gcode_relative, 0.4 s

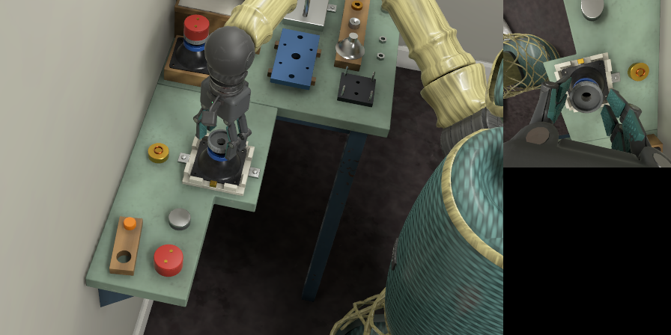R 576 -133 94, 0 0 -100, 87 -49 0, 64. Camera 439 853 1273, 4 -62 -79, -98 -18 9

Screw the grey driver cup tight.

G91 G1 X-1.5 Y0.9 Z-0.5 A-0.3 B-0.1 C45.6 S64.3
